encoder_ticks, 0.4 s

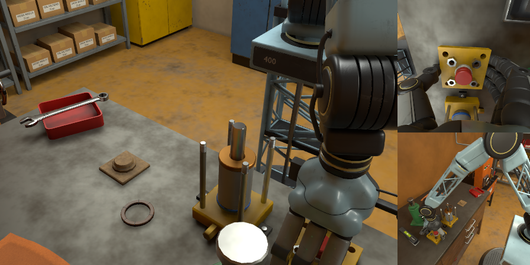R joints -18 32 10 109 -7 39 33, 622 275 924, 0 1 -100, 100 -2 0, 98, tips 0 -62 176, 30 59 178, 0 59 178, -30 59 178. Torso joints 491. Base. Camera 1010 342 1398, -65 -49 -58, -61 79 0
1844,2416,2162,3288,1963,2493,2425,98,0,-62,176,30,59,178,0,59,178,-30,59,178,491,0,0,2048

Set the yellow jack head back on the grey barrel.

1846,2407,2164,3286,1966,2505,2422,83,0,-22,171,30,36,177,0,35,177,-30,37,177,492,0,0,2048
